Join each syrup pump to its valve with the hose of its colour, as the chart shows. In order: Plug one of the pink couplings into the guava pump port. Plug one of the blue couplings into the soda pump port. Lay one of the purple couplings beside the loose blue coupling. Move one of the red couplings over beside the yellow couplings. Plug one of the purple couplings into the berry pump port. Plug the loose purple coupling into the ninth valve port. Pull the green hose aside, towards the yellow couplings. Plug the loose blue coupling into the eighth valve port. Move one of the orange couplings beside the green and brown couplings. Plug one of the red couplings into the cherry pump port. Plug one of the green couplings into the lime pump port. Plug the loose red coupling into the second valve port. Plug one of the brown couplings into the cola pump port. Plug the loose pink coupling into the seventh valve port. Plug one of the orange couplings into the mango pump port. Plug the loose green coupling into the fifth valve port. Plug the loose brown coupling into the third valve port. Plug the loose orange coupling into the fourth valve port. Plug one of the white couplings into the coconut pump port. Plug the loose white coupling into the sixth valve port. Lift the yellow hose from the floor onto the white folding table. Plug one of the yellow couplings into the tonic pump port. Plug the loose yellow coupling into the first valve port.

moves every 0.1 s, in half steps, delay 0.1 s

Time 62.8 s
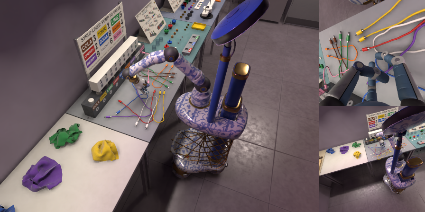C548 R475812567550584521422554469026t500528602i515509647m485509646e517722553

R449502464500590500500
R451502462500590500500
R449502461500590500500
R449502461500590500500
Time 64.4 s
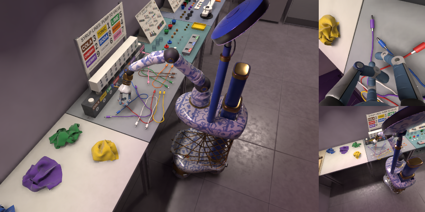C548 R430812532469584455549554568026t500528603i515509647m485509646e519720548

R452514464503586503500
R456520468503576503500
R462524470503562503500
R471530478501546501500
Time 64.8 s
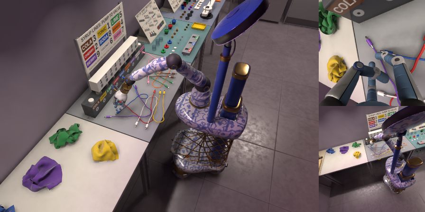C548 R420814525450584480579554529026t500528602i515509647m485509646e521721532

R477534484501532501500
R486536492501518501500
R491532497
R496522502
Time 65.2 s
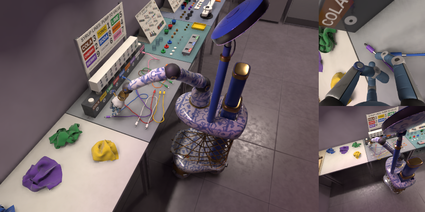C548 R414822522446584493584554509026t500528602i515509647m485509646e518730520

R497514500
hold
R500502500
hold
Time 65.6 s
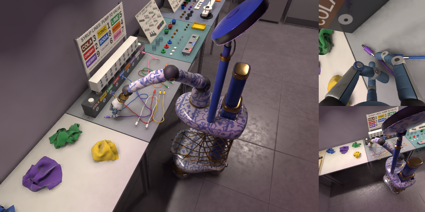C548 R414825522446584493583554509026t500528602i515509647m485509646e517731520

hold
R496504499
R491508497501502501500
R487514496501504501500
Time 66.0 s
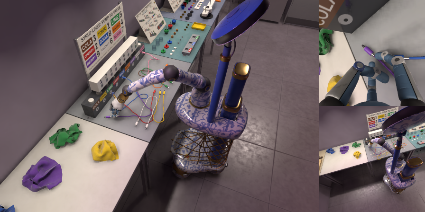C548 R413825522446584493583554509026t500528602i515509647m485509646e517731520

R487518493
R490522496500502500500
R493520499500502500500
R497516500
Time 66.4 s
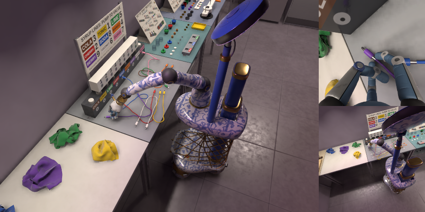C548 R411829521446584495583555508026t500528603i515509647m485509646e515735518

R497508500
R500504500
Rm500501501
Ri502503501m499502502
Ri502504502m499503503
Ri492498500m509497500
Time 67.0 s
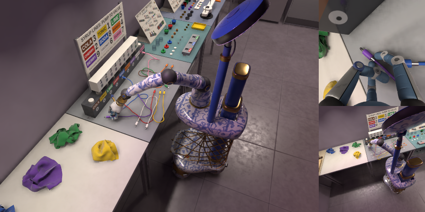C548 R411831521446584495583555507025t500528602i515507646m486507646e514736518

Ri486494495m514494495
Rm512495494
Ri492499496m508498496
Ri492501497m508501497
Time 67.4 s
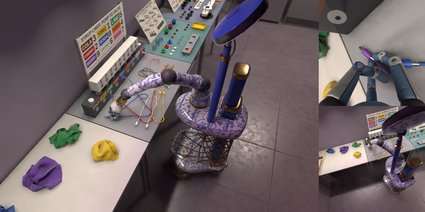C548 R410831521446584495584555507017t500528602i510504646m490503646e514736518

hold
Rt500500498i493501497
hold
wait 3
R500490500
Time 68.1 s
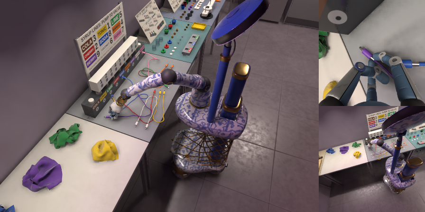C548 R410831521446584495583555507018t500528600i511505646m491505646e514736518

R500478503
R505466513500502500500
R511460526
R520456549501506499500
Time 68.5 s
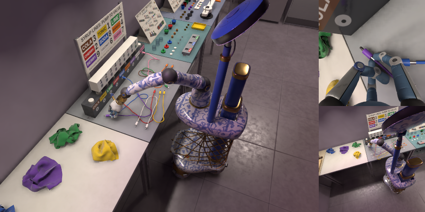C548 R411827522446584495583555507018t500528601i511506646m491505646e515734518

R525456570501508499500
R533466594500510497500
R537476616500512497500
R539486629500514497500
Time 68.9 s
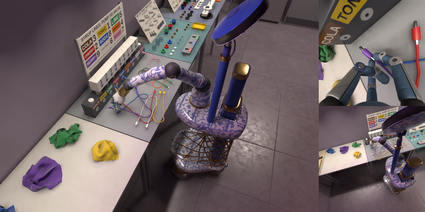C548 R416819536446584499584554503018t500528601i511506646m491505646e520726524

R539494634500514497500
R540496636500514497500
R545494637500514497500e506482555
R553490628500514497500
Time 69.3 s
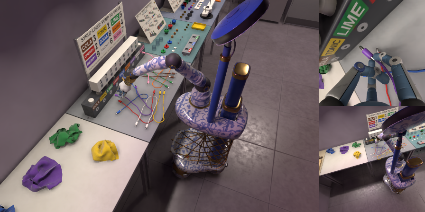C548 R425816568447585504585553493018t500528600i511506646m491505646e522719540

R560488624500514497500
R567488622500514497500
R571490621500514497500
R572494619501514499500
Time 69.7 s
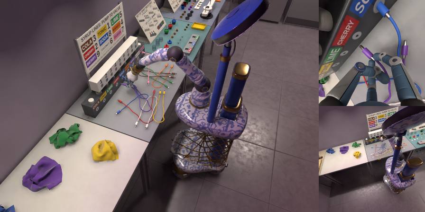C548 R437814591449585508584552485018t500528601i511506646m491505646e525715548

R569498619501514499500
R564504622500514497500
R558508625500512497500
R553510625500512497500
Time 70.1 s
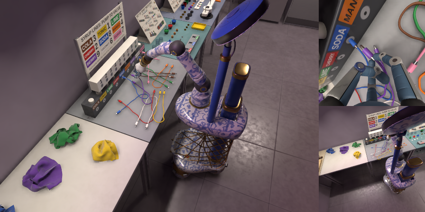C548 R453814620451586514583551476018t500528600i511506646m491505646e528714563

R547508620500514497500
R532508606501512499500
R516510589501510499500
R498512564
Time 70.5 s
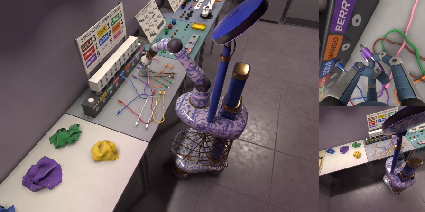C548 R462816644454587518581549469018t500528601i511506646m491505646e524720574

R486512544500504500500
R480510528
R478508515
R482502508
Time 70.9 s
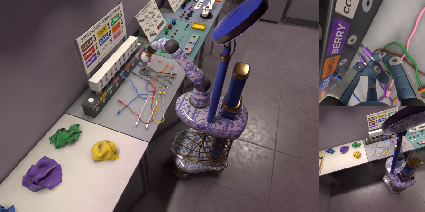C548 R459819653455587518581549467018t500528601i511506646m491505647e520724578

R490500505
hold
hold
hold
